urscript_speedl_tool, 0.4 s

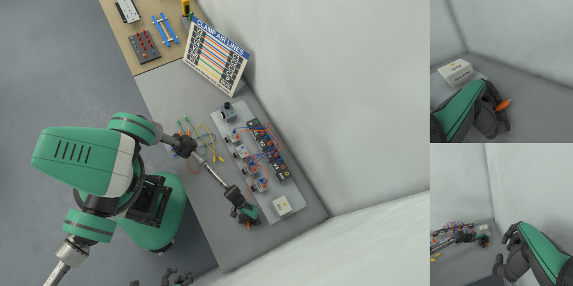R -116 1104 -62, 25 71 66, 97 -19 -17, 13, tips 17 27 107, 17 67 108, 6 43 74, -10 41 66, -22 39 60. L 170 1426 124, -7 86 -50, -99 1 16, 13, tips 17 -27 106, 17 -67 108, 6 -43 74, -9 -40 66, -21 -39 59. Base. Camera 1425, 0 93 37, 100 0 0

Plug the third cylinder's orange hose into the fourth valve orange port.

speedl(in_tool([0.000, 0.000, 0.000, 0.00, 0.00, 0.00]), a=5) # right
rq_move(220) # right
set_thumb([0.000, 0.000, 0.000]) # right
set_index([0.000, 0.000, 0.000]) # right
set_middle([0.000, 0.000, 0.000]) # right
set_ring([0.000, 0.000, 0.000]) # right
set_little([0.000, 0.000, 0.000]) # right
speedl(in_tool([0.000, -0.001, 0.002, 0.00, 0.00, 0.00]), a=5) # left
rq_move(221) # left
set_thumb([0.000, 0.000, 0.000]) # left
set_index([0.000, 0.000, 0.000]) # left
set_middle([0.000, 0.000, 0.000]) # left
set_ring([0.000, 0.000, 0.000]) # left
set_little([0.000, 0.000, 0.000]) # left
set_base([0.000, 0.000, 0.000])
